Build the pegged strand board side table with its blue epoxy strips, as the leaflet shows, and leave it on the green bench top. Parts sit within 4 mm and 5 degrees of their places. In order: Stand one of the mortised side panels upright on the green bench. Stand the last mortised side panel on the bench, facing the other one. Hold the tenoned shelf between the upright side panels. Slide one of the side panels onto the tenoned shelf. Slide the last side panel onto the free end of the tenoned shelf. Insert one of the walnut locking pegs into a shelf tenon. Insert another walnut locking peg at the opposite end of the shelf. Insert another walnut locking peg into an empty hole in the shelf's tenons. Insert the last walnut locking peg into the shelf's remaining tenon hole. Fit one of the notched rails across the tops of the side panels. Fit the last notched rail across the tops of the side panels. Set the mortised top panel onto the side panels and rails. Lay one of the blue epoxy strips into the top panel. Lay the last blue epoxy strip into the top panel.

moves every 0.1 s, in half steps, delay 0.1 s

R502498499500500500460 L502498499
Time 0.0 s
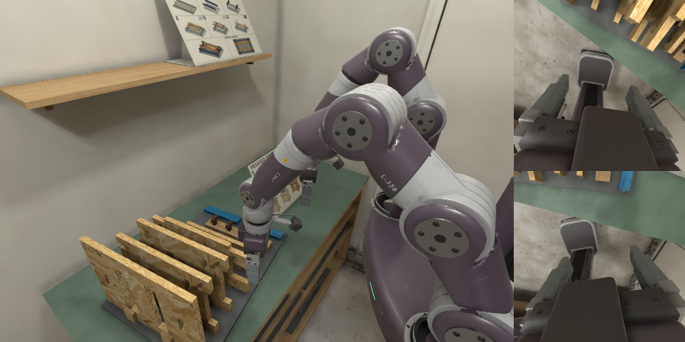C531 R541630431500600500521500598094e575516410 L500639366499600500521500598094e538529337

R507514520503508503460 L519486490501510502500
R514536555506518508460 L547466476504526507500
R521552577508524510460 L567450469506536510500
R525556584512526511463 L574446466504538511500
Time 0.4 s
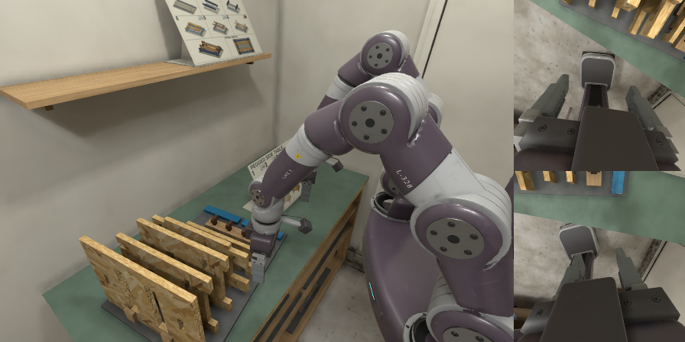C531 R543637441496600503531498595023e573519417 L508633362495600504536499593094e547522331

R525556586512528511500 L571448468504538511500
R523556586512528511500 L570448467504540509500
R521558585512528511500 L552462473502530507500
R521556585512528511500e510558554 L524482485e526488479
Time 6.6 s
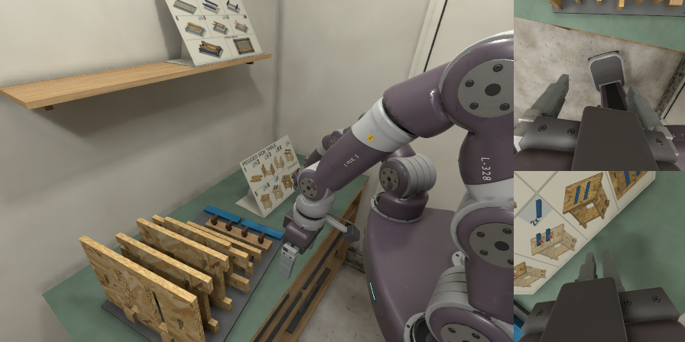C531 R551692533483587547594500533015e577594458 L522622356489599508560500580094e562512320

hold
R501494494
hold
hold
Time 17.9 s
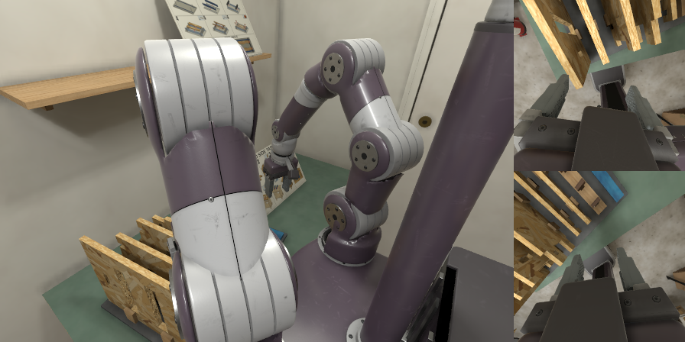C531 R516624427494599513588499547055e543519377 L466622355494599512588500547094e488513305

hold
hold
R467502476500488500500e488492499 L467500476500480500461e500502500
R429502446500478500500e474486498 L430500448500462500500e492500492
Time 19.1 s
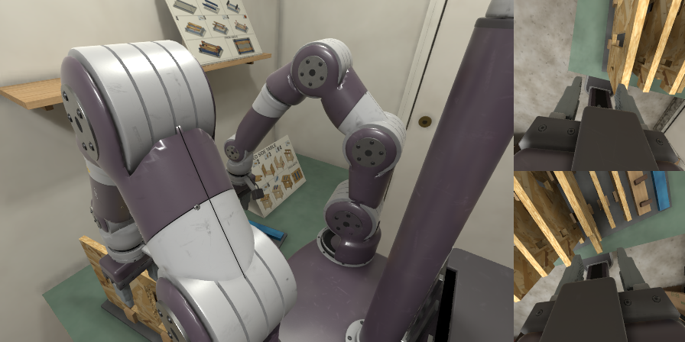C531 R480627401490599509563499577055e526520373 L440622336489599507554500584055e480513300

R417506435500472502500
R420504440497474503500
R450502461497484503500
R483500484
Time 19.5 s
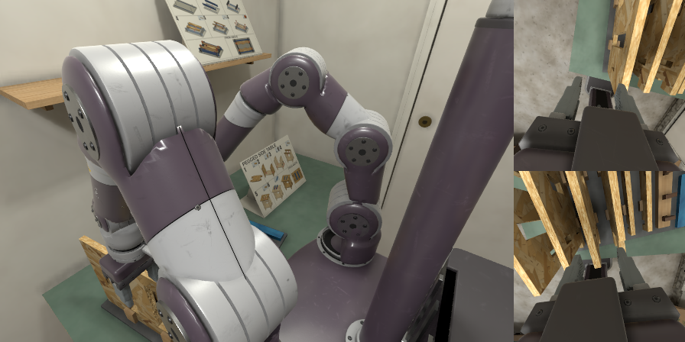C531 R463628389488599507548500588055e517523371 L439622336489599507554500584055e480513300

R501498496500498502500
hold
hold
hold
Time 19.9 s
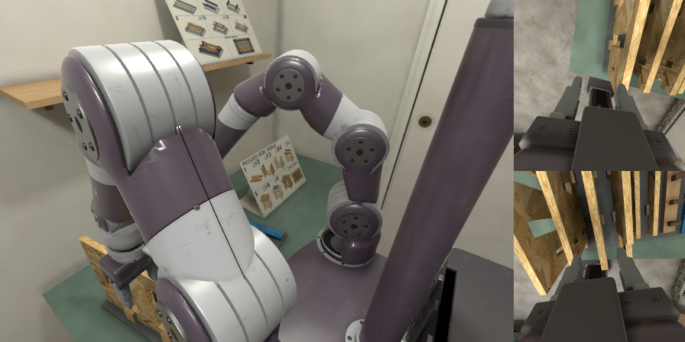C531 R463628388488599507547500588055e517523370 L440622336489599507554500584055e480513300

hold
R465514518
R431530537500500502500
R417538546501500502500
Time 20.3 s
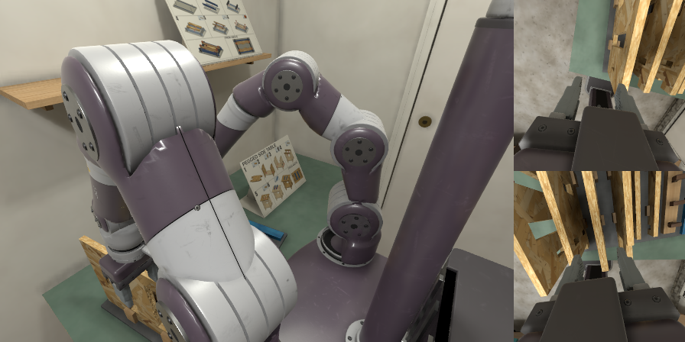C531 R458630390488599506547500589055e510527373 L440622336488599507554500584055e480513300

R415538547
R415538545501500502500
R420536543501500504500
R427540540503500505500
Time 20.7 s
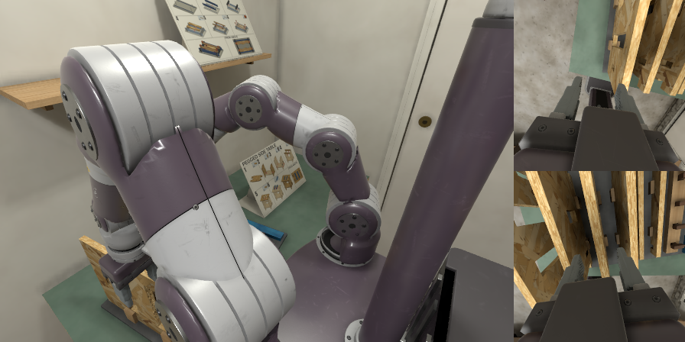C531 R439638400487599507546500589055e496540380 L439622336489599507554500584055e480513300

R436548534503500505500
R460562521
R479572511
R493576504
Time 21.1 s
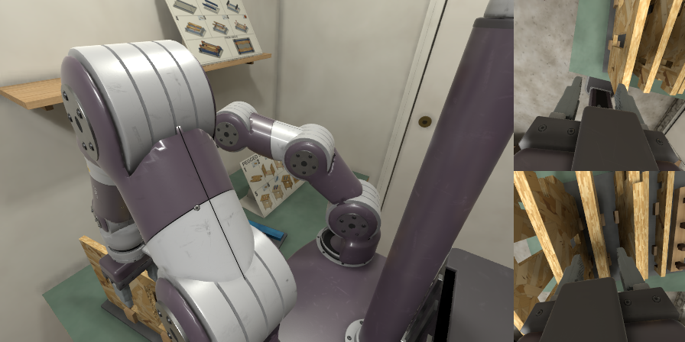C531 R428648406486599507546500589055e489551383 L439622336488599507554500584055e480513300

R502574500
R504564499
R502550499
R502528499
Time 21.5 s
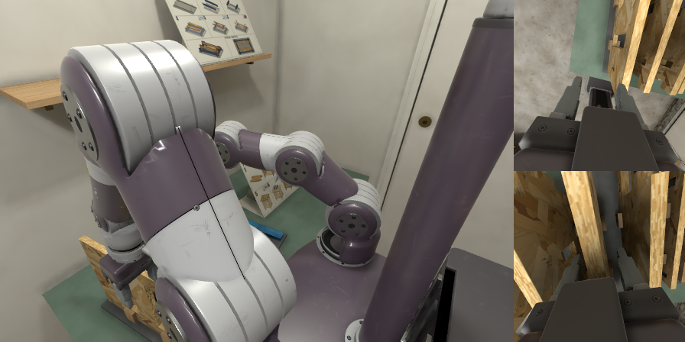C531 R427664407485599508546500589055e485562384 L439622336489599507554500584055e480513300

hold
hold
hold
hold
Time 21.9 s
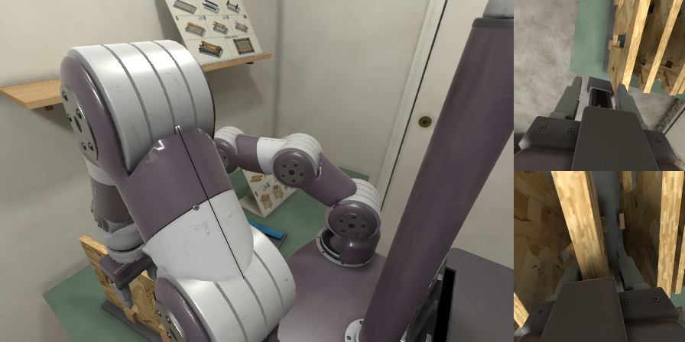C531 R427667407485599508546500589055e484564385 L439622336489599507554500584055e480513300

hold
hold
R504498501
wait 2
R502498499
hold
R502498499500500500460
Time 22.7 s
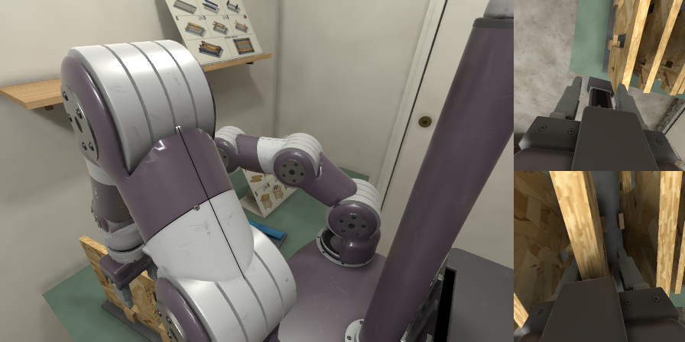C531 R427667407485599508546500589055e484564385 L439622336489599507554500584055e480513300

R502498499500500500460
R502498499500500500463
hold
hold
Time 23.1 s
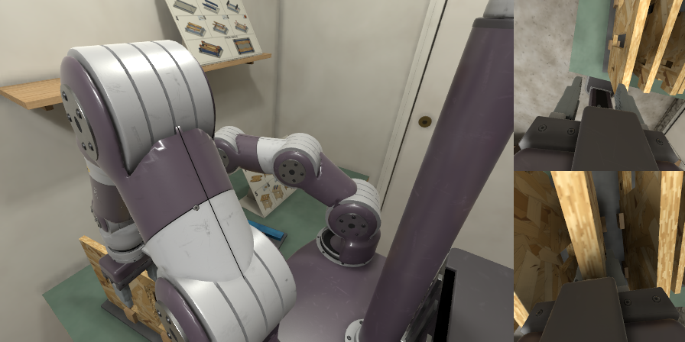C531 R427667407485599508546500589022e484564385 L439622336489599507554500584055e480513300

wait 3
R502474500
R502448500
R505424497501500502500
R512408493502500507500
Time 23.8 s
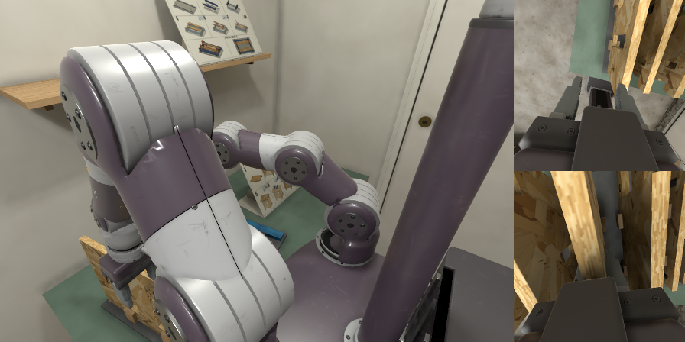C531 R427660407484598508546500589022e486558384 L439622336489599507554500584055e480513300

R522398487505500512500
R530390485507500512500
R540392479506500510500
R545396476504500509500
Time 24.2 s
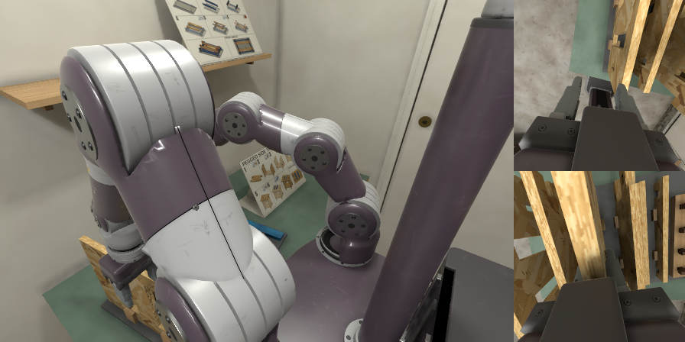C531 R433639404474596513546500589022e498539379 L439622336489599507554500584055e480513300

R547398474506500510500
R552400473506500510500
R552400471504500509500
R552402471504500509500
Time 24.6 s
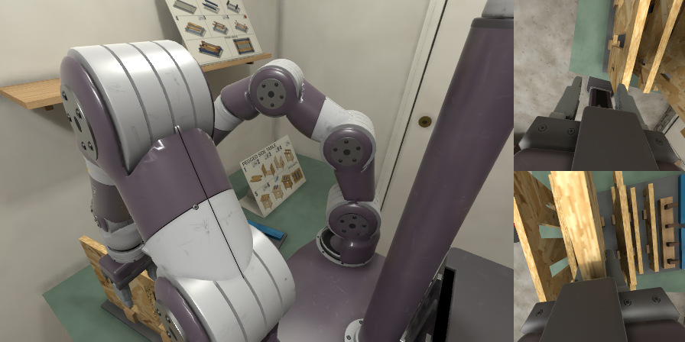C531 R444620398466592517547500589022e515524372 L439622336489599507554500584055e480513300

R552400473506500510500
R550404479506500510500
R554414497504502507500
R559428518502506507500e572470484 L505500505e500502500
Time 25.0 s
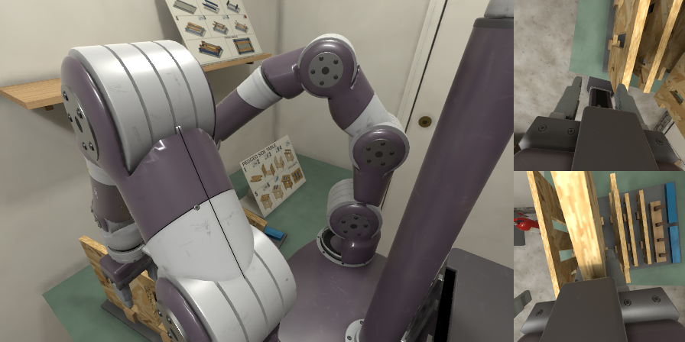C531 R455601395460589521547500588022e535515366 L440622336489599507554500584055e480513300

R563446546501510504500 L517504533500498502500
R569458566501512502500 L528508562500496502500
R572466579502512500500 L535510578500494500500
R573466583502514500500 L536510583500494500500
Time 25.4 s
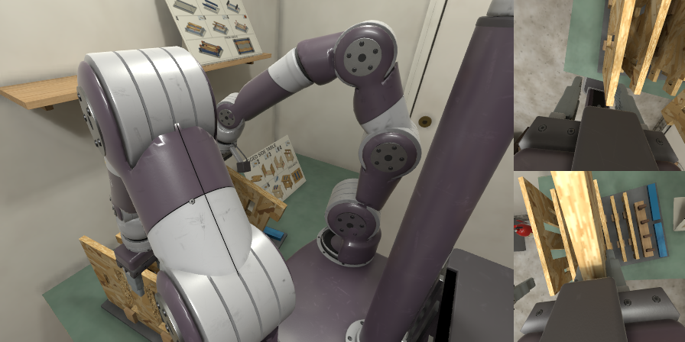C531 R469593407460588524553500585022e546511364 L444624347488599506551501586055e479515307

R573468583500514500500 L536510581502494500500
R568470576500514500500 L537510579502494500500
R544476548 L537510577502494499500
L536510572502496499500
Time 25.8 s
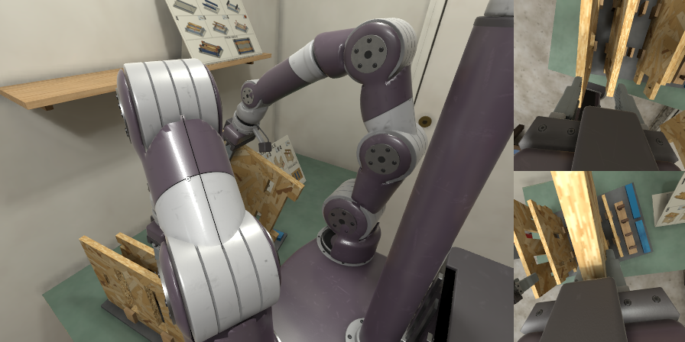C531 R481590421463589527560501580022e549511363 L450626363487599505548501588055e480518315

L522506544
hold
L500498498502500500500
hold
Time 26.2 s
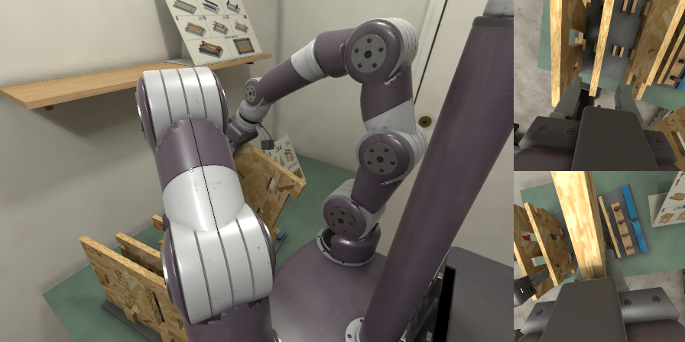C531 R481589423463589528560500580022e549510363 L454627371488599506547501588055e481521322

hold
hold
hold
L501498496
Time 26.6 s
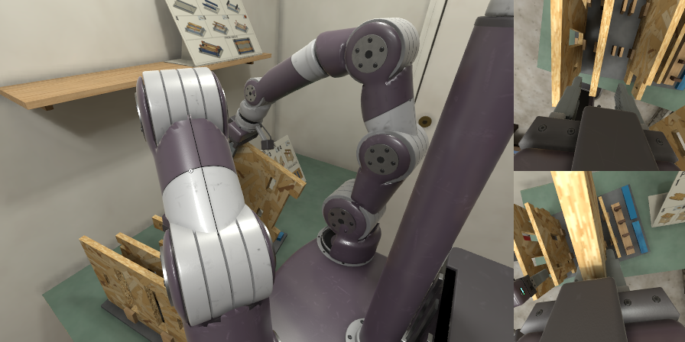C531 R481589423462588528560500580022e549510363 L454627371488599506547500588055e481521322

R501492494 L501498494
hold
hold
hold
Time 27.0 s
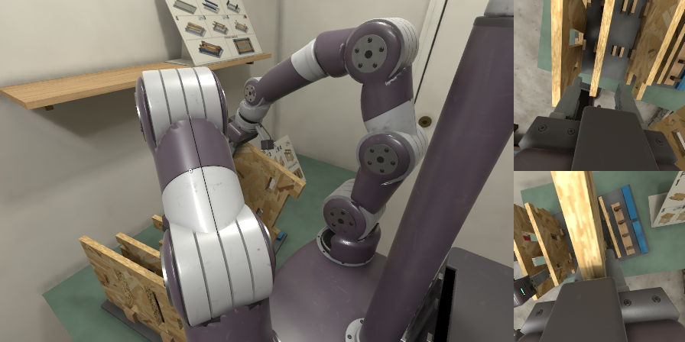C531 R481589422462588528560500580022e549510363 L454627371488599506547500588055e481521322

hold
L464514514
L429532532502500500500
L414540543501500502500
L412540543503500503500
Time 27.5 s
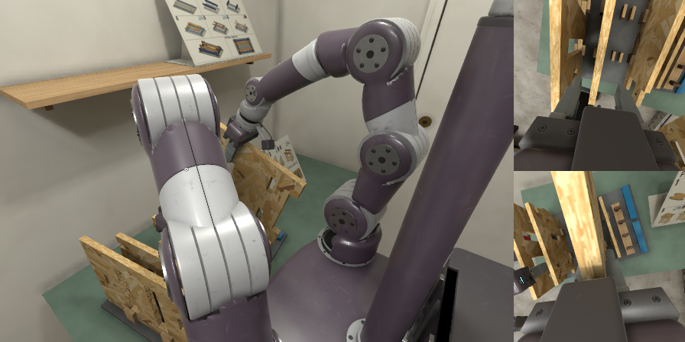C531 R481589422462588528560500580022e549510363 L444632375488599506547500588055e473528329

L412538543503500503500
L415538539503500505500
L423542537
L435548532
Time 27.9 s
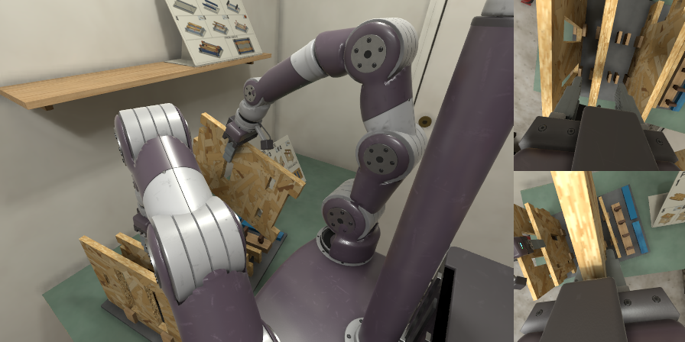C531 R481589422462588528560500580022e549510363 L426641384486599507546500589055e462540337

L454560520503500503500
R501494496 L475572510
L491578502
L499578498
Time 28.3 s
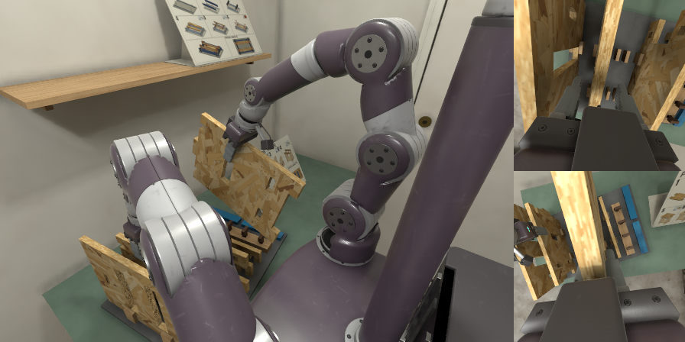C531 R481589422462588528560500580022e549510363 L417655389485599508547500589055e456553342

L501564496
L500550498
L500526498
L503508497
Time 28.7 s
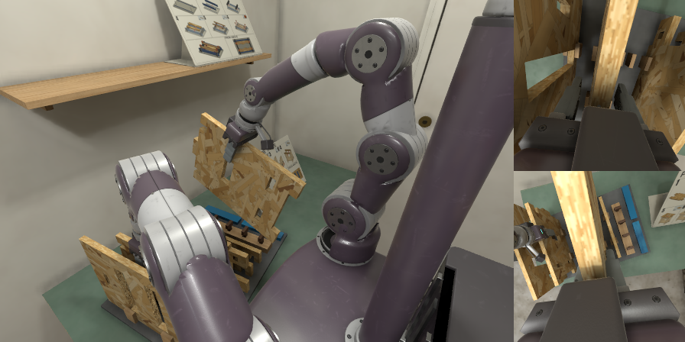C531 R481589422462588528560500580022e549510363 L417668389485599508547500589055e454561345

hold
hold
L501498496
hold
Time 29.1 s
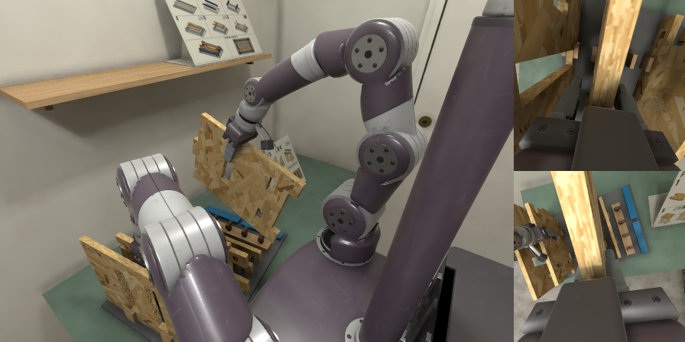C531 R481589422462588528560500580022e549510363 L417668389485598508547500588055e454561345

L500498498500500500460
L500498498500500500460
L501498496500500500466
hold
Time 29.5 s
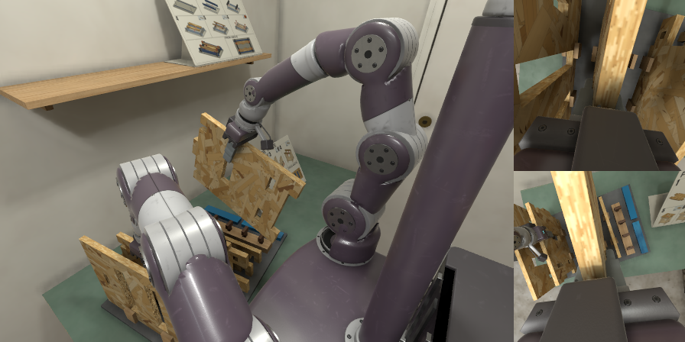C531 R481589422462588528560500580022e549510363 L417668389485599508547500588022e454561345

hold
hold
L502472499
L503446497
L505422497503500503500
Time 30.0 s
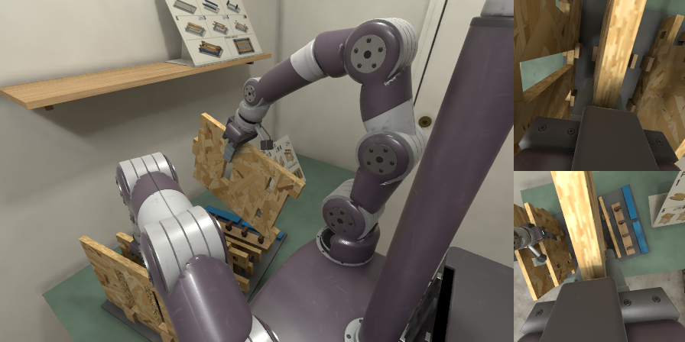C531 R481589423463589528560500580022e549511363 L417664389484598508547500588022e455557344

L513406491504500507500
L522394487505500512500
L529388482505500512500
L536392478507500512500
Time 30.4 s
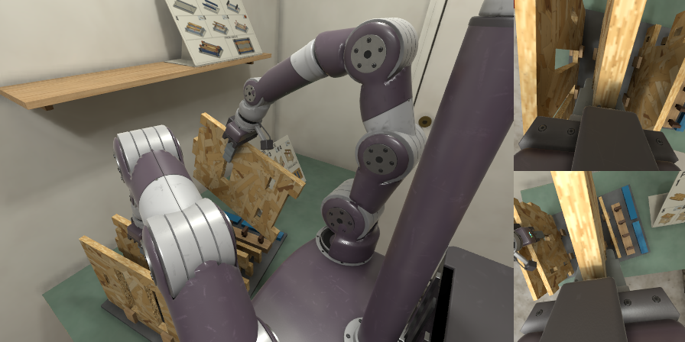C531 R481589422462588528560500580022e550510363 L421645387476596512547500588022e463541337

L543394475508500510500
L548396472504500509500
L548396472504500509500
L548396472506500510500
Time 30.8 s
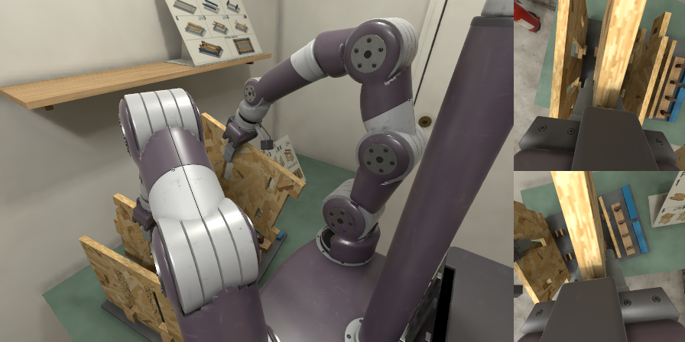C531 R481589422463588528560500580022e549510363 L430624382468593517547500588022e475525325

L548396472508500510500
L548400472508500510500
L545402474506504510500
L537414476504510507500
